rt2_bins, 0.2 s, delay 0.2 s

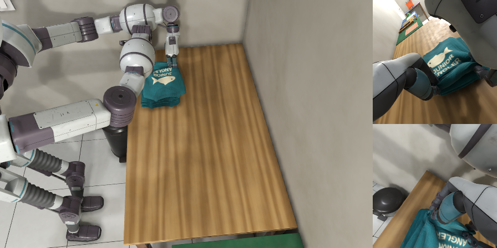R 530 502 101, -1 -20 -98, 1 98 -20, 0, tips 18 45 153, 31 61 154, 6 67 154. L 675 492 96, 0 6 -100, -1 100 6, 1, tips 22 -44 154, 31 -66 155, 8 -66 156. Base. Camera 684 -688 1181, 2 58 -81, 100 -9 -3

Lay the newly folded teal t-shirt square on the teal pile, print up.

0 128 129 127 127 127 128 255 128 128 128 128 128 128 128 128 128 128 129 128 129 128 128 255 128 128 128 128 128 128 128 128 128 128 128 128
